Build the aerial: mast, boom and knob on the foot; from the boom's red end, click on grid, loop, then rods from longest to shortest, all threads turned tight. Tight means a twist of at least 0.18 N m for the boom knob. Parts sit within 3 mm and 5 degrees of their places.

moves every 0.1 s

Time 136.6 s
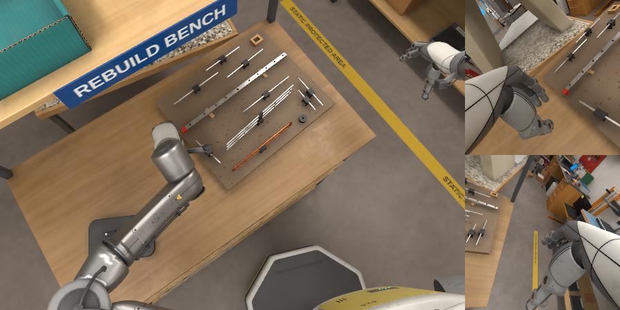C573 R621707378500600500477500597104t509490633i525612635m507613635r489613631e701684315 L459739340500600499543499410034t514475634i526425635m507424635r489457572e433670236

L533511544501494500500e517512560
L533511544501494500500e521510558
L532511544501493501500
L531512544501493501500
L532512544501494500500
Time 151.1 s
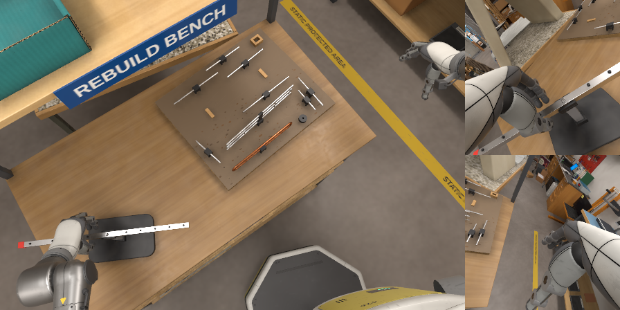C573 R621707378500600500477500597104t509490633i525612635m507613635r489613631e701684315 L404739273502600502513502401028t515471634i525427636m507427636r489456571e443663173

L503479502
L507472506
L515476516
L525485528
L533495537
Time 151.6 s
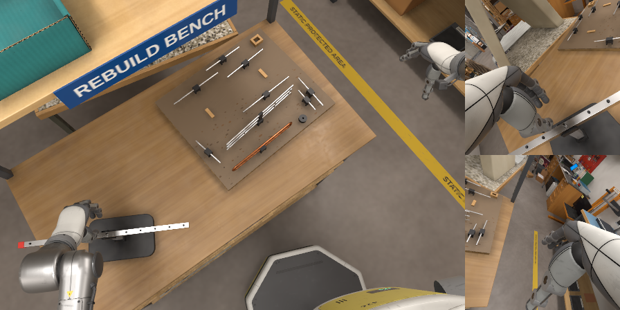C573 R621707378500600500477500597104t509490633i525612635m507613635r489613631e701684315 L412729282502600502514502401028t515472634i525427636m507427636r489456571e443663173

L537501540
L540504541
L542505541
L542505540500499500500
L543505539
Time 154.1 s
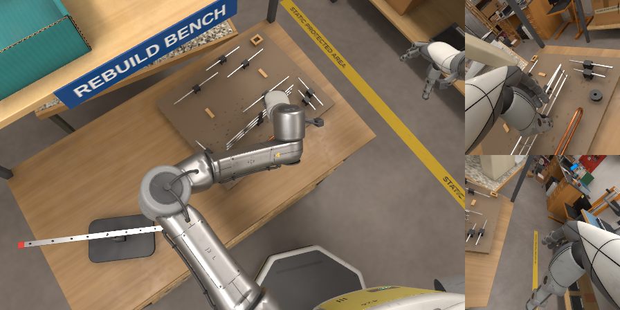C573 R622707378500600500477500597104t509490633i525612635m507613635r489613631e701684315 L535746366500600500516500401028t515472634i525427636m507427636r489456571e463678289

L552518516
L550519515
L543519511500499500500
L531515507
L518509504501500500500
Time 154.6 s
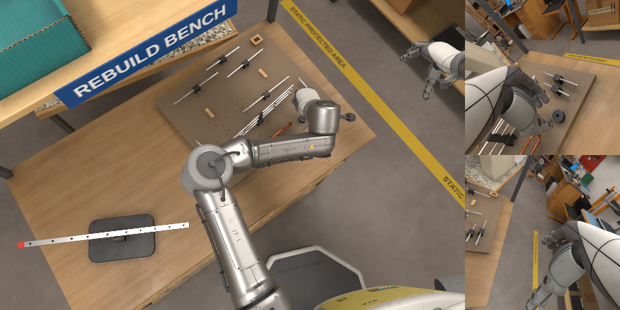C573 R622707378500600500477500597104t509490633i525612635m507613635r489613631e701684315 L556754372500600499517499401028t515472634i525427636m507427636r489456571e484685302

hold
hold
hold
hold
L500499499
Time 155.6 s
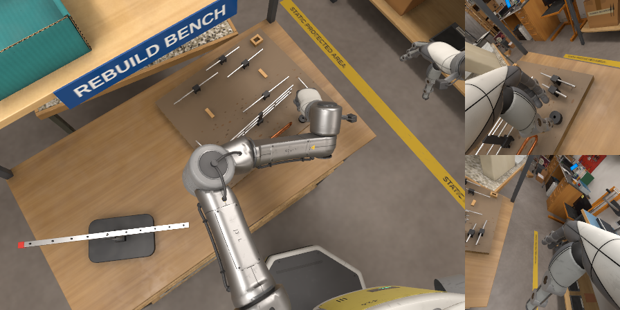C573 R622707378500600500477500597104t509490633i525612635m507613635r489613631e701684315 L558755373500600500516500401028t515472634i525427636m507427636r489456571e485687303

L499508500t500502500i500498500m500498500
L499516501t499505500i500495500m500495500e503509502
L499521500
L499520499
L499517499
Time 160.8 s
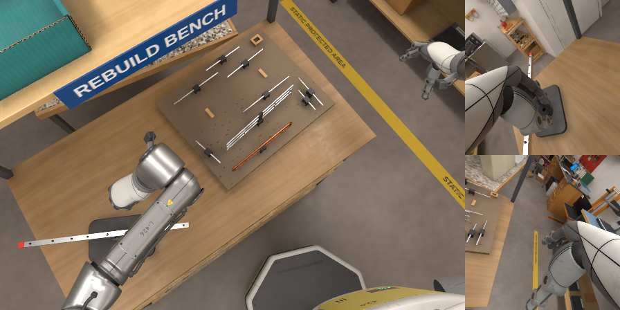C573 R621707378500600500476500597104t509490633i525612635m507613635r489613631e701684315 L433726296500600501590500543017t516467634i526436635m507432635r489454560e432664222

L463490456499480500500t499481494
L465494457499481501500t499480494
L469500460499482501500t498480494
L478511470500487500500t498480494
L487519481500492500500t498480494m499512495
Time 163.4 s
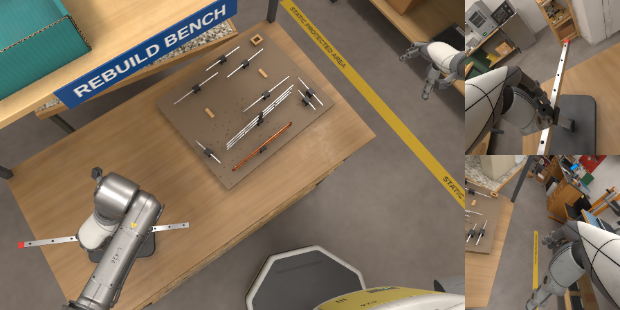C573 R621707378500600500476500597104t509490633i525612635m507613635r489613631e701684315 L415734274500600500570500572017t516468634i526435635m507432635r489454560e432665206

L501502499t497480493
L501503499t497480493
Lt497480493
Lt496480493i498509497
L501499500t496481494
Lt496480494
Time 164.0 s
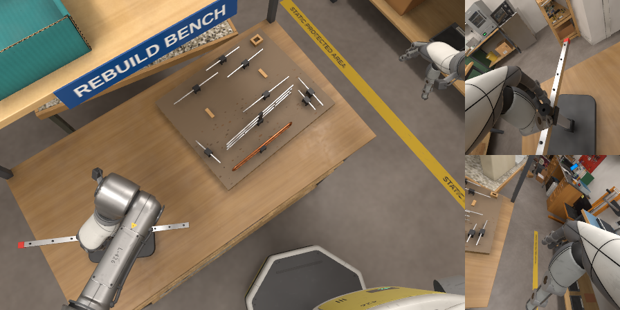C573 R621707378500600500477500597104t509490633i525612635m507613635r489613631e701684315 L415735274500600500570500572018t516468634i526434635m507432635r489454560e432665206

L501499500500508500500t496480494
L501499500500522500500t496480494
L502499499500536500500t496480494
L502499499501545500500t496480493
L501499499501551499500t496480493
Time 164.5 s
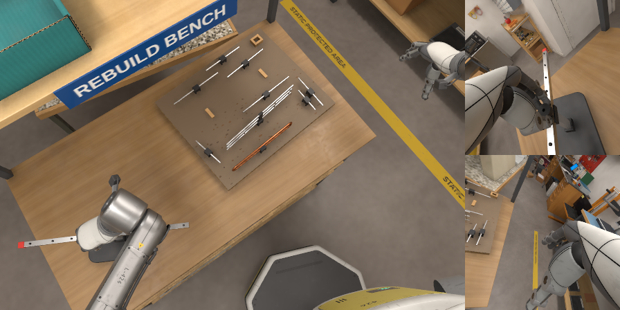C573 R621707378500600500476500597104t509490633i525612635m507613635r489613631e701684315 L415735274500600499594501534019t516468634i526433636m507432635r489454560e434664196

L502499499500553499500t496480493m500511495
L502499499501554500500t496480494e518496453
L502499500501554500500t496480494i498511497
L502499500501553499500t496480494
L502499499501553499500t496480494
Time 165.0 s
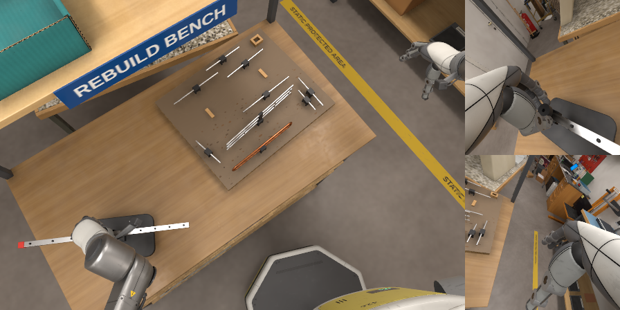C573 R621707378500600500476500597104t509490633i525612635m507613635r489613631e701684315 L415736274500600498582499443019t515468634i526433636m507432635r489454560e443661174

L502499499502550499500t496480494
L502499499502545499500t496480494
L501499499501540499500t496480494
L501499499501538500500t496480494
L501499499500538500500t496479493
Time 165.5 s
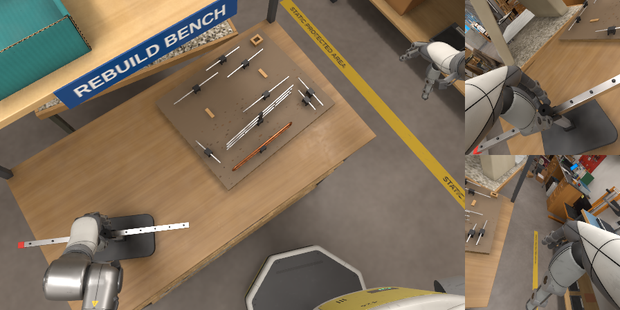C573 R621707378500600500477500597104t509490633i525612635m507613635r489613631e701684315 L415736274499600499517499401019t515468634i526434636m507433635r489454560e446659170

L501499499500540499500t496479493
L501499500499546499500t496479493m499510496
L502499500500551499500t496480493
L502499500500554499500t496479493
L501498500499553500500t496479493m500510496
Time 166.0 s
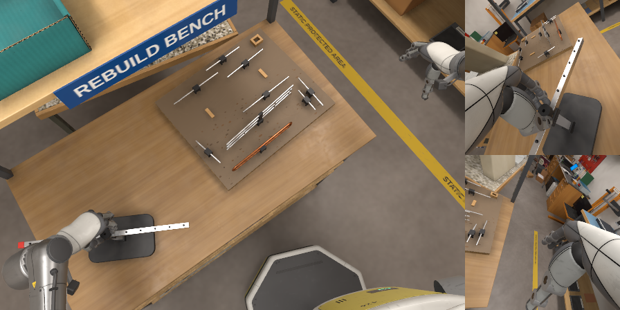C573 R621707378500600500476500597104t509490633i525612635m507613635r489613631e701684315 L415736274500600501438500422019t515469634i526434636m506433635r489454560e438663183

L501498500499553500500t496479493
L501498500499550500500t496479493
L501499500499541500500t496479493
L501499500498529500500t496478493m500509496
L501498500498515500500t496479493
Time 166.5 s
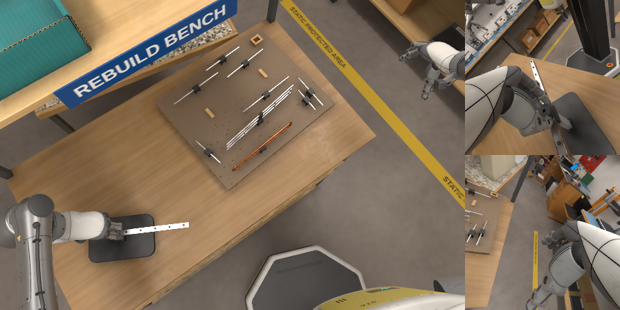C573 R621707378500600500476500597104t509490633i525612635m507613635r489613631e701684315 L415735274500600501401501488019t515469634i526434636m507434635r489454560e433664204

Lt496479493
L501498499499500501500t496478493
Lt496479493i497510496
Lt496479493
Lt497487497i499506498m500505498
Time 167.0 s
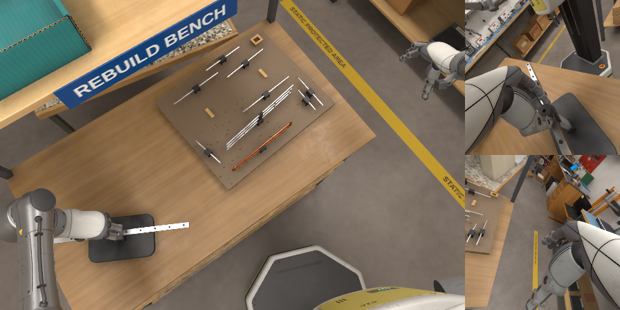C573 R621707378500600500477500597104t509490633i525612635m507613635r489613631e701684315 L415736274500600500400500492019t515469634i526434635m507433635r489454560e433664205

L501498500500499501500t499498500i500501500m500501500
L501498500500497501500t500501500i501500500m500499500
L501499500500495501500i500499500
L501499499500490500500i500499500m500499500
L501499499500484500500t500500499m500499500
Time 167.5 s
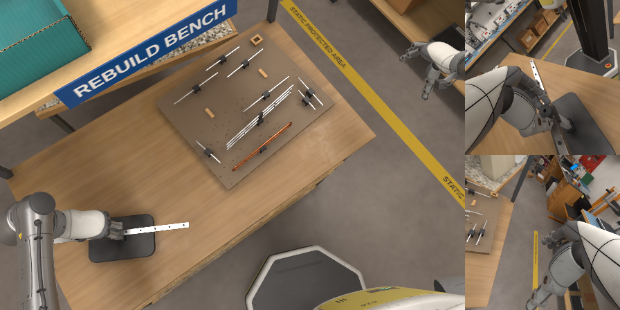C573 R621707378500600500477500597104t509490633i525612635m507613635r489613631e701684315 L415735274500600500402500481023t515471634i527432636m508432635r489454560e433664204

L501499499500474500500t500503500i500496500m500496500
L501499499500461501500t499505500i499491500m500494500r500502504
L501499497501451501500i499493500r500503507
L501498497501447500500t500501500i499497500m499497500r500503507e515501450
L501498498501446500500t500498500r500501506
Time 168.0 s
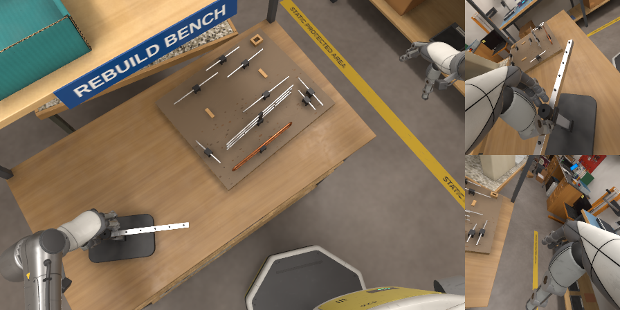C573 R621707378500600500477500597104t509490633i525612635m507613635r489613631e701684315 L415736274500600498443499418034t514476634i526425636m507425635r489457567e438663185

L501499499501448501500r500500505
L501499499501450502500
L502498499502456502500e516487478
L502497500502461501500
L502498500502462501500
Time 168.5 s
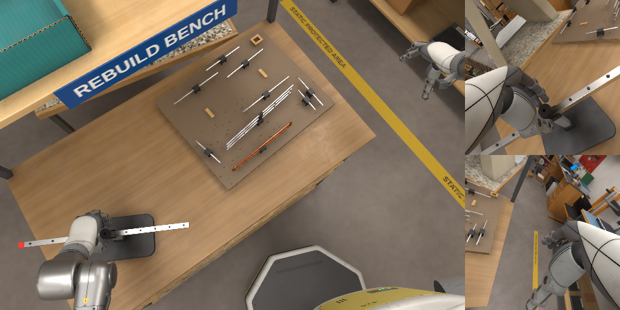C573 R621707378500600500477500597104t509490633i525612635m507613635r489613631e701684315 L415735274500600498514498401032t515474634i525425636m507425635r489457571e446658171

L502499500502462501500e504496496
L503499500501461501500
L502499500501456501500
L501500500501450501500e487508518
L500499500500447502500
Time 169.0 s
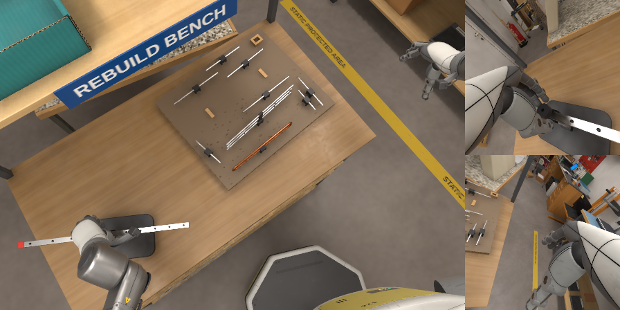C573 R621707378500600500477500597104t509490633i525612635m507613635r489613631e701684315 L415736274501600500584499446032t515474634i525425636m507425635r489457571e445659173

L500498500499447502500
L500499500499447501500
L501499500499446501500
L501499499499446501500
L501499499498449501500
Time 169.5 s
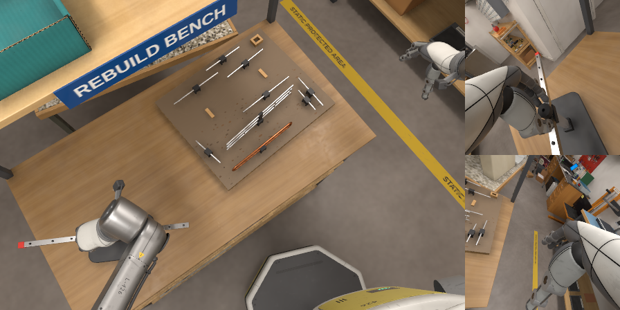C573 R621707378500600500476500597104t509490633i525612635m507613635r489613631e701684315 L415735274500600502592499538032t515474634i525425636m507425635r489457571e435663194

L501499499498464501500
L501499499498478500500
L500499498498484500500
L500499498499485500500e498500515
L500499499499491500500
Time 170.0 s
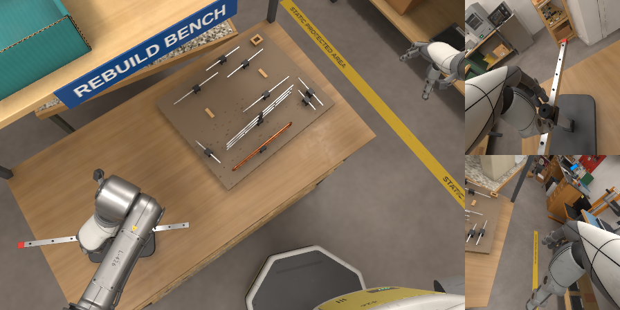C573 R621707378500600500477500597104t509490633i525612635m507613635r489613631e701684315 L415735274500600500571500571032t515474634i525425636m507425635r489457571e432665205

L500499499500497500500
hold
L501499499
Lt500498500i500503500m500502500
Lt501494500i500506500m500505500
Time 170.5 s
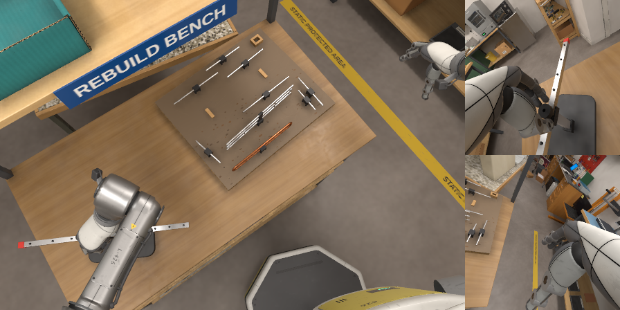C573 R621707378500600500477500597104t509490633i525612635m507613635r489613631e701684315 L415736274500600500570500571030t515473634i525426636m507426635r489457571e432665206

Li500506500
Lt501495500i500506500m500505500
Lt500496499i500503499m500501499
Lt501489497i499506498m500504498r500500498
Lt502481494i499509497m500507497r500500497
Lt502480494m500508497r500500497
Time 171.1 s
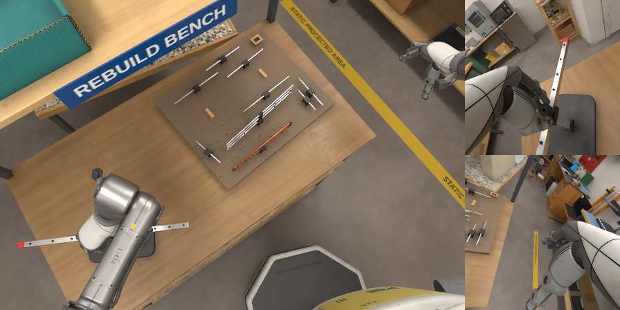C573 R621707378500600500477500597104t509490633i525612635m507613635r489613631e701684315 L415736274500600500570500571020t515468634i526431636m507431635r489457569e432665206

L500499498500502500500t502480494i498511497m500509497r500500497
L500499498500514500500t502480494r500500497
L500499499500529500500t502480494r500500497
L500499499500541500500t502480494m500507498r500499497
L500499499500549500500t502480494r500499497
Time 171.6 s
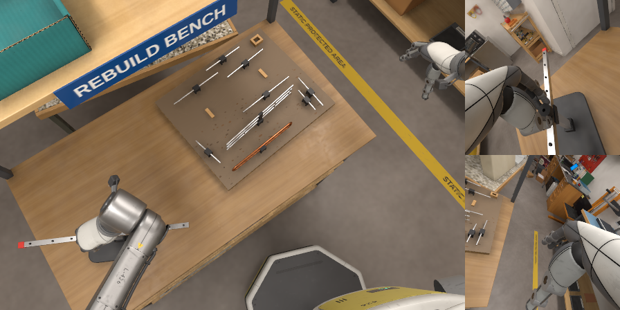C573 R621707378500600500476500597104t509490633i525612635m507613635r489613631e701684315 L415736274500600499591500542020t515468634i525432636m507432635r489456565e434664198

L500499498501553500500t502480493r500499497
L501499498501553500500t502480494r500499497e518492452
L501499499501553500500t502480494
L500499499501553499500t502480494m499507497r500499499
L501499498501553499500t501481494r500498499
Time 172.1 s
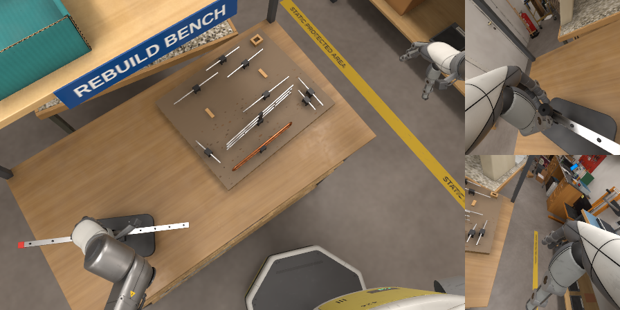C573 R621707378500600500476500597104t509490633i525612635m507613635r489613631e701684315 L415736274500600498587499451020t516468634i525432636m507432635r489455561e443660175

L501499498501552499500t501481494e514496477
L500499499502547499500t501481494e509493489
L500499499502541499500t501481494
L500499498501537500500t501481494
L500499499500536500500t501481494
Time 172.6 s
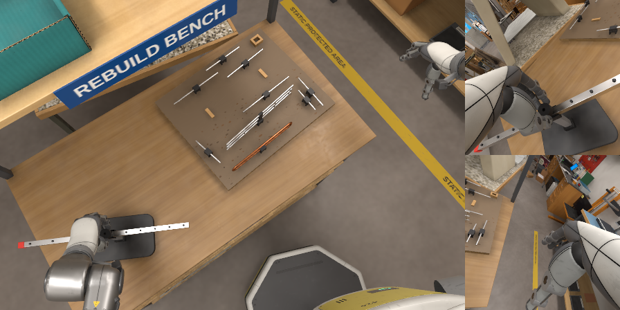C573 R621707378500600500477500597104t509490633i525612635m507613635r489613631e701684315 L415736274499600499525499403019t516467634i525431636m506432635r489453560e447657170

L500499499500537499500t501481494
L500499499500541499500t501481494
L500499499500547499500t501481494
L501498500499552499500t501482494i498512496
L501498500499554499500t500482494
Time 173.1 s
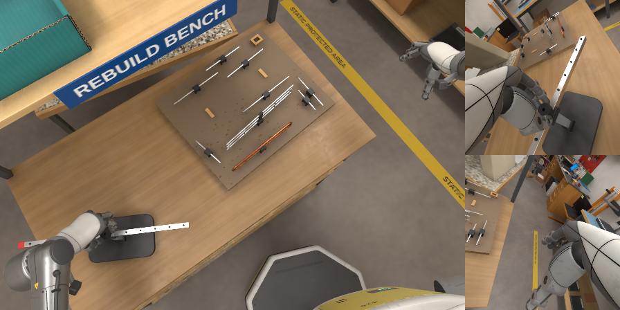C573 R621707378500600500477500597104t509490633i525612635m507613635r489613631e701684315 L414736274499600500441499419019t516467634i525431636m506432635r489453560e440663180

L501498500499554499500t500482494
L501498500499553499500t500482494
L501498499499547499500t500482494
L502498499499538499500t500482494
L502498499499524500500t500482494
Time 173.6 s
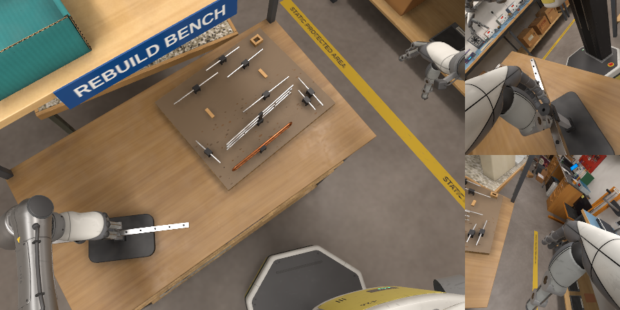C573 R621707378500600500476500597104t509490633i525612635m507613635r489613631e701684315 L414736274500600501401500487020t516468634i525431636m506432635r489453560e433664202

L501498499498511500500t500481494
Lt500481494
Lt500481494
Lt500482494
Lt500491498i499505499m500503499
L502498499500498501500t500501500i500499500m500500501
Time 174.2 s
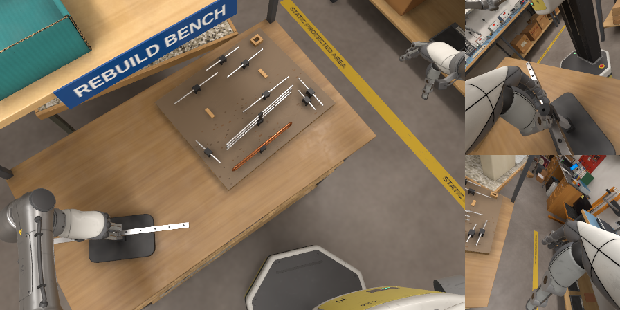C573 R621707378500600500477500597104t509490633i525612635m507613635r489613631e701684315 L414736274500600499400500491020t515468634i525431636m506431635r489453560e433664205

L502498499500496501500m500499500
L501498499501495500500
L501499499501489500500t500500499i500499500m500499500
L501499499500482500500t500501500i500498500m500498500
L501498499500470500500t499504500i500495500m500496500
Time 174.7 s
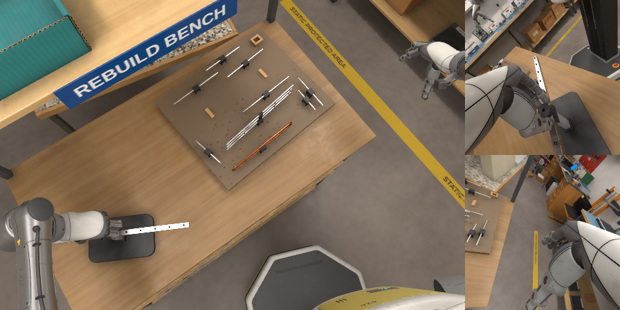C573 R621707378500600500477500597104t509490633i525612635m507613635r489613631e701684315 L414736274500600499405499470026t515471634i525429636m506429635r489453560e433664201

L501498499501457500500i500496500
L501498498501449501500t500502500r500502503e513499452
L501498498501447501500r500503507
L502499499501447500500m501499500r500503507
L501499499501449501500r500501507
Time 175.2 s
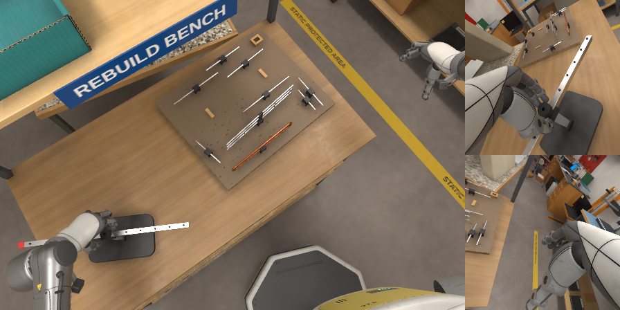C573 R621707378500600500477500597104t509490633i525612635m507613635r489613631e701684315 L414736273500600498465498407032t515473634i525425636m506426635r489456567e440663179

L501498500502453501500
L502498500502458501500r500500503
L502498500502462501500e512485489
L503498500502463501500
L503498500502463501500r500500501e504496496
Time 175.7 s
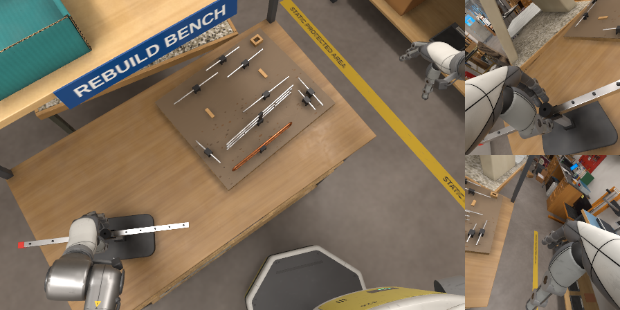C573 R621707378500600500477500597104t509490633i525612635m507613635r489613631e701684315 L414736274501600499537499407032t515473634i525425636m507425635r489456571e447656171

L503499500501461501500
L501499500500455502500e491509508
L501499500500449502500
L501499501501447501500
L501500500500447501500
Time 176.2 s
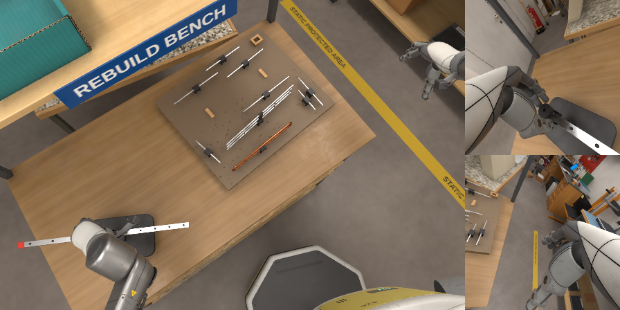C573 R621707378500600500477500597104t509490633i525612635m507613635r489613631e701684315 L415735274501600501594499467032t515473634i525425636m507425635r489456572e443659176

L500500499499447501500
L501499500499446501500
L501499500498446501500
L502499500498452500500
L502499499498467500500
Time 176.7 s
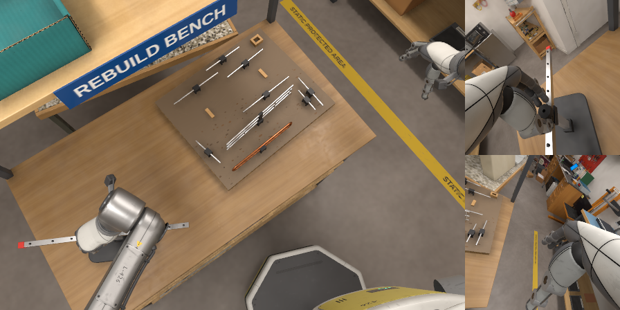C573 R621707378500600500476500597104t509490633i525612635m507613635r489613631e701684315 L414736274500600502584499554032t515473634i525425636m507425635r489456572e434664198

L501499499498480500500
L501499498498484500500
L501499499499486500500
L501499499499492500500e499499510
hold
